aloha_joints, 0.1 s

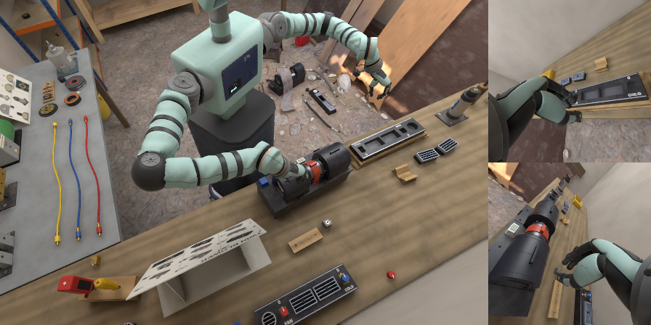R joints 83 76 -87 123 84 -45 40, 432 -165 253, 1 -1 -100, 70 72 0, 16, tips 13 25 104, 20 54 106, 6 54 105. L joints 23 71 -16 115 76 -89 73, 469 376 240, 0 0 -100, -99 -17 0, 16, tips 12 -25 105, 18 -53 105, 3 -53 105. Torso joints 337. Base. Camera 607 -535 992, -40 37 -84, 76 64 -8
[0.401, 1.242, -0.284, 2.003, 1.321, -1.549, 1.276, 0.20, 0.012, -0.025, 0.105, 0.018, -0.053, 0.105, 0.003, -0.053, 0.105, 1.446, 1.331, -1.526, 2.153, 1.462, -0.779, 0.700, 0.20, 0.013, 0.025, 0.104, 0.020, 0.054, 0.106, 0.006, 0.054, 0.105, 0.337, 0.000, 0.000, 0.000]

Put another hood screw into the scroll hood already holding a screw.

[0.403, 1.249, -0.280, 2.006, 1.330, -1.553, 1.279, 0.20, 0.013, -0.025, 0.105, 0.018, -0.053, 0.105, 0.003, -0.053, 0.105, 1.490, 1.288, -1.565, 1.987, 1.523, -0.767, 0.670, 0.20, 0.013, 0.025, 0.104, 0.020, 0.054, 0.106, 0.006, 0.053, 0.105, 0.334, 0.000, 0.000, 0.000]
